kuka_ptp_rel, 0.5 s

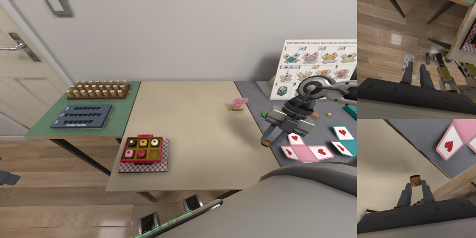R joints 74 109 -95 121 -79 78 -116, 207 -419 875, -17 26 -95, -83 -55 0, 26. L joints 88 86 -86 128 -88 92 -157, 320 339 955, 0 0 -100, -33 -94 0, 18. Torso joints 398. Base. Head -20 50. Camera 112 -26 1266, 60 -22 -77, -34 -94 0

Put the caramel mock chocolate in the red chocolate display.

R: PTP_REL {A1 0.96, A2 -6.54, A3 7.27, A4 10.09, A5 0.67, A6 4.40, A7 12.15}
R: GRIP(23.5)
